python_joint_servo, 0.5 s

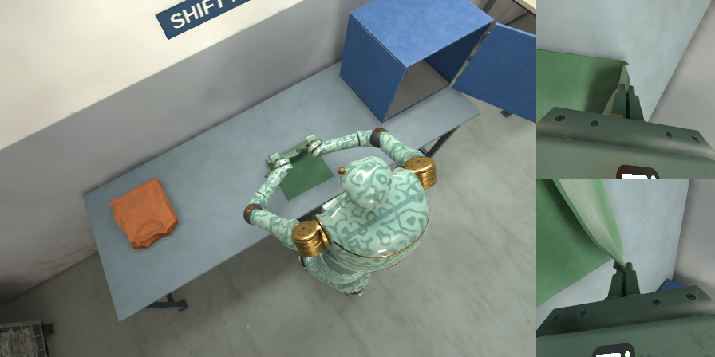R joints 60 17 -86 83 46 -98 -160, 555 -103 107, 61 -23 -75, 77 -1 63, 3. L joints 57 29 -82 90 41 -76 6, 564 134 105, 63 0 -77, 77 1 63, 3. Torso joints 419. Base. Camera -120 364 1547, 39 -10 -92, -48 -87 -11
right.servo_j([1.039, 0.298, -1.502, 1.454, 0.810, -1.711, -2.789])
right.gripper.move(0.003)
left.servo_j([0.998, 0.508, -1.431, 1.571, 0.719, -1.329, 0.106])
left.gripper.move(0.003)
torso.move(0.419)
base.move(0.000, 0.000, 0.000)

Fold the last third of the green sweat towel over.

right.servo_j([0.952, 0.299, -1.570, 1.452, 0.679, -1.670, -2.698])
right.gripper.move(0.000)
left.servo_j([0.887, 0.519, -1.464, 1.577, 0.534, -1.276, 0.189])
left.gripper.move(0.000)
